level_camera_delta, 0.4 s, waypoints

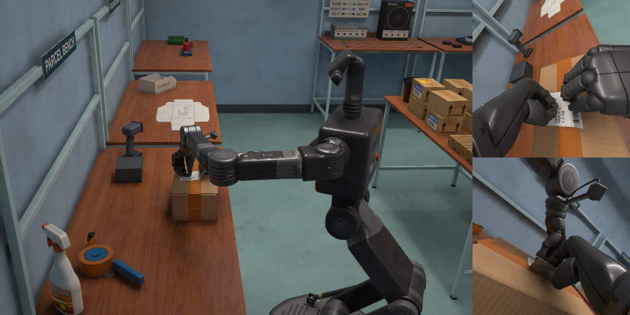R -115 856 1704, -78 62 -1, -62 -78 -1, 0, tips 16 30 123, 20 44 123, 4 45 124, -12 48 121, -28 49 110. L -165 873 1699, 8 99 -6, 46 -9 -88, 0, tips 14 -41 123, 22 -50 125, 4 -49 125, -13 -51 122, -28 -53 109. Base. Camera 1012, 1 42 91, 100 -3 0

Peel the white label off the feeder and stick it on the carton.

R503500500500500500522t500491500i500518502m500516501r500515500l500512500 L501507499499500498500t500498499i500499500m500500500r500500500l500499500 B500500500
